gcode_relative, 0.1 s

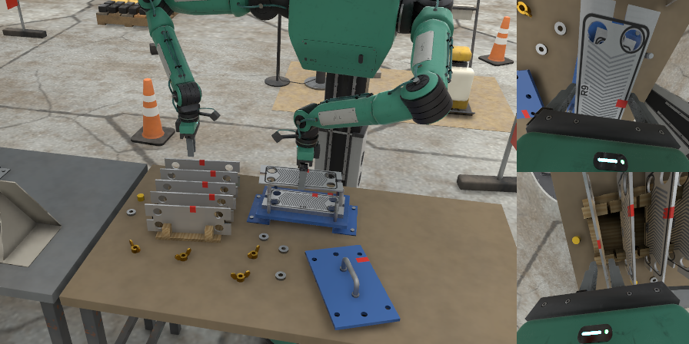R 301 -439 998, 0 1 -100, 96 26 1, 22. L 331 -44 1004, -3 -6 -100, -96 -27 4, 99. Base. Camera 1679 280 1879, -80 -28 -53, -33 94 1

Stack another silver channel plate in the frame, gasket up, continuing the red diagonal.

T2 G91 G1 X-2.3 Y2.2 Z-1.0 A0.4 B-0.7 C-1.3 S89.5
